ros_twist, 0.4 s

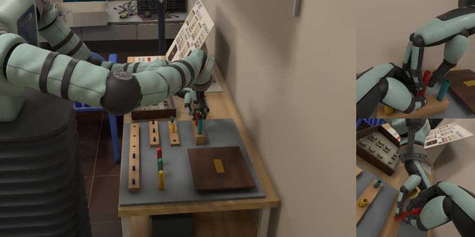R 551 -13 96, 0 -3 -100, 28 96 -2, 4, tips 12 31 104, 20 47 105, 5 49 105. L 552 -6 66, -1 -82 -58, -100 1 1, 8, tips 13 -29 104, 20 -50 105, 6 -49 106. Base. Camera 391 -1082 661, 8 87 -48, 100 -9 0

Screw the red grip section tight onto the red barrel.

right_twist: {linear: {x: -0.004, y: 0.003, z: -0.001}, angular: {x: 0.00, y: -0.01, z: -1.98}}
right_gripper: {position: 0.000}
right_thumb: {thumb_x: 0.000, thumb_y: 0.000, thumb_z: 0.000}
right_index: {index_x: -0.001, index_y: -0.002, index_z: 0.000}
right_middle: {middle_x: -0.002, middle_y: -0.004, middle_z: -0.002}
left_twist: {linear: {x: 0.000, y: 0.001, z: 0.000}, angular: {x: 0.00, y: 0.00, z: 0.00}}
left_gripper: {position: 0.000}
left_thumb: {thumb_x: -0.001, thumb_y: -0.009, thumb_z: -0.004}
left_index: {index_x: -0.001, index_y: 0.004, index_z: -0.002}
left_middle: {middle_x: -0.001, middle_y: 0.007, middle_z: -0.004}
cmd_vel: {linear: {x: 0.000, y: 0.000}, angular: {z: 0.000}}
